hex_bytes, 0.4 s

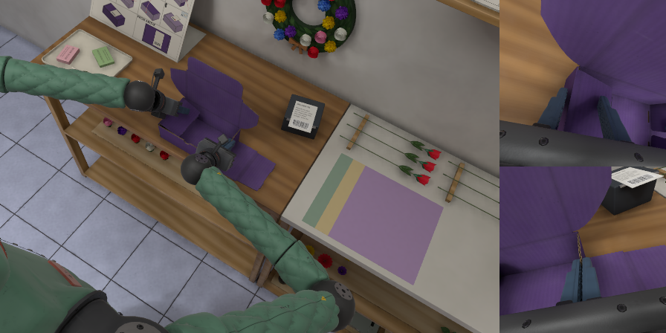R 45 1129 763, 46 46 76, 86 0 -52, 2. L -124 1115 880, 47 76 44, 83 -23 -51, 45. Base. Camera 1987, 8 85 51, 100 -10 0

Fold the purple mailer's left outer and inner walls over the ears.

800804800800800800FEF72879D9079ED80196EAC7800800800
